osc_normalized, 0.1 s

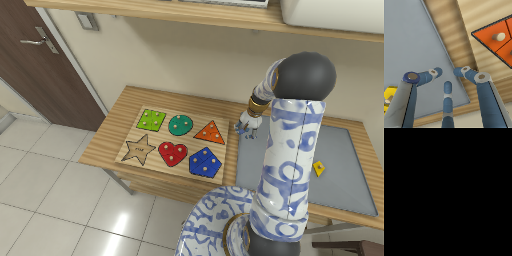R 508 6 831, -1 1 -100, 83 56 0, 27, tips 0 -21 146, 19 10 146, -18 11 146. Base. Camera 11 165 1526, 56 11 -82, 20 -98 0

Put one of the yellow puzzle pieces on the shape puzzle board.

[0.017, -0.175, 0.000, 0.004, -0.001, 0.135, 0.63, 0.000, 0.000, 0.000, 0.000, 0.000, 0.000, 0.000, 0.000, 0.000, 0.000, 0.000, 0.000]
